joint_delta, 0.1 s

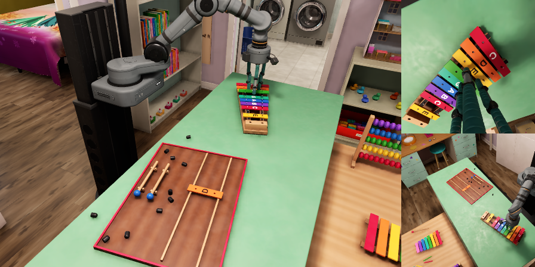R joints -53 28 39 77 -21 75 163, 553 307 64, 1 0 -100, -36 93 0, 37. Torso joints 700. Base. Camera 877 -885 665, -36 73 -58, 89 46 2

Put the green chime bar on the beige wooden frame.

R497504504505504488503493 B500500500
